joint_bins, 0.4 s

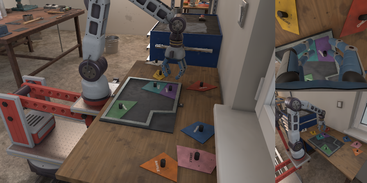R joints -2 7 114 0 59 19, 749 17 871, -1 0 -100, 96 -29 -1, 41, tips 18 -28 147, 18 28 147, -18 27 146, -18 -27 146. Torso joints 187. Base. Camera 838 -994 1352, -23 83 -50, 97 26 0

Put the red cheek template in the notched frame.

117 174 65 128 146 132 83 128 128 128 128 128 128 128 128 128 128 128 128 128 128 128 128
